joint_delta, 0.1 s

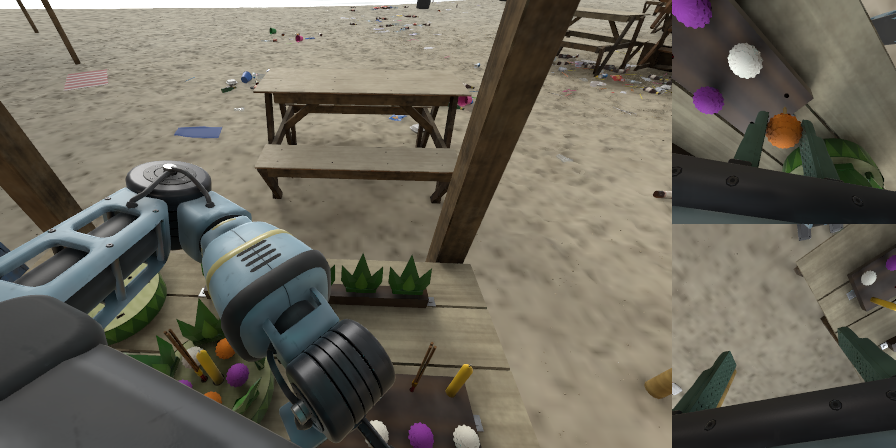R joints 9 118 31 128 -57 86 -132, 325 -327 336, 0 0 -100, 0 100 0, 110. L joints 99 23 -99 138 -107 95 -9, 260 86 100, 7 9 -99, -82 57 0, 33. Torso joints 465. Base. Head 23 42. Camera 153 32 569, 68 29 -67, 39 -92 0

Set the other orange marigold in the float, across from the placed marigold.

R499501501500501499501500 L553558540509571499444497
